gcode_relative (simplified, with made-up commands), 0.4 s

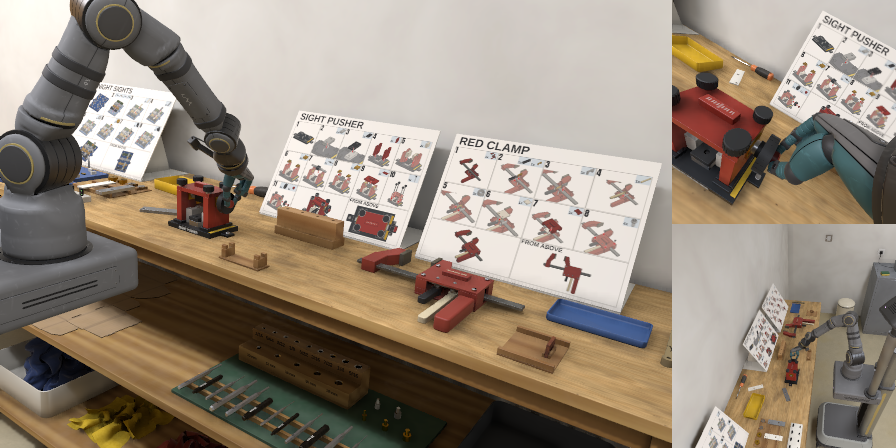R 476 -35 84, 0 34 -94, 100 -1 -1, 5, tips 12 26 104, 14 50 105, 5 38 53. Base. Camera -445 -924 422, 80 53 -28, 56 -82 7

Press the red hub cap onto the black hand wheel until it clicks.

G91 G1 X-0.4 Y-0.8 Z0.6 A0.0 B0.0 C0.0 S0.0
M100 (thumb) -2.8 -17.1 7.7
M100 (index) -2.3 16.4 9.1
